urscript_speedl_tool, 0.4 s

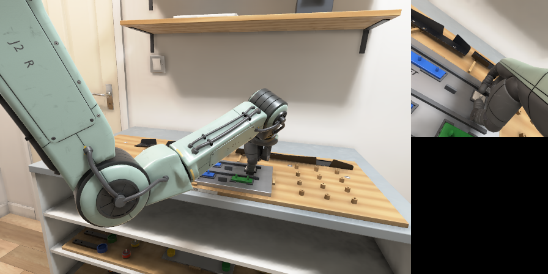R 146 285 657, -2 99 14, 29 -13 95, 7, tips 22 38 129, 24 73 131, 8 54 76, -14 52 67. Base. Camera 312, 1 27 96, 100 -3 0

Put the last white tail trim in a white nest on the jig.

speedl(in_tool([0.000, 0.000, 0.000, 0.00, 0.00, 0.00]), a=5)
rq_move(246)
set_thumb([-0.002, -0.006, 0.003])
set_index([-0.002, 0.008, 0.006])
set_middle([0.000, 0.000, 0.000])
set_ring([0.000, 0.000, 0.000])
set_base([0.000, 0.000, 0.000])
